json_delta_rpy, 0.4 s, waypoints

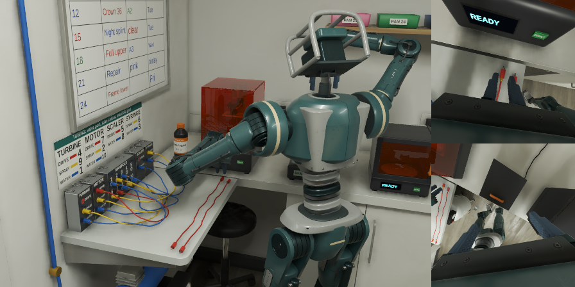R 334 -250 428, 0 0 -100, 0 -100 0, 110. L 476 152 55, 38 -33 -86, -67 -74 0, 22. Base. Camera -1064 913 773, 85 -41 -33, -42 -91 2

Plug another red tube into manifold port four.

{"right": {"position": {"x": 0.0, "y": 0.1, "z": 0.0}}, "left": {"position": {"x": 8.6, "y": -7.8, "z": -41.6}, "rotation": {"roll": 0.0, "pitch": 0.1, "yaw": 0.0}}, "base": {"forward": -0.1, "left": -0.1, "turn_left": 0.0}}
